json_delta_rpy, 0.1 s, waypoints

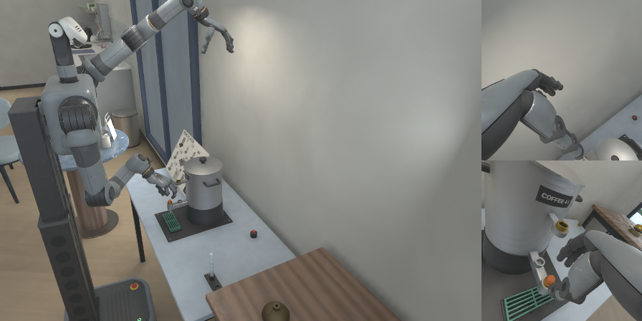R 378 14 196, 18 4 -98, 75 -66 10, 44, tips 17 17 123, 26 77 125, 6 77 125, -13 40 66. L 632 -23 879, 0 0 -100, -100 0 0, 96, tips 17 13 122, 29 -106 123, 6 -107 125, -18 -107 121. Base. Camera 174 -1391 1115, 34 82 -46, 93 -38 2

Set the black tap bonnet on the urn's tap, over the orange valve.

{"right": {"position": {"x": 8.3, "y": -30.6, "z": 55.7}, "rotation": {"roll": -1.8, "pitch": 2.2, "yaw": 7.0}, "grip": 0.47, "thumb": {"thumb_x": 0.0, "thumb_y": -0.5, "thumb_z": 0.0}, "index": {"index_x": 0.1, "index_y": -0.1, "index_z": 0.0}, "middle": {"middle_x": 0.0, "middle_y": 0.9, "middle_z": -0.1}, "ring": {"ring_x": -0.1, "ring_y": 0.0, "ring_z": 0.1}}, "left": {"position": {"x": 0.1, "y": -0.2, "z": -0.5}}, "base": {"forward": -0.1, "left": 0.0, "turn_left": 0.0}}
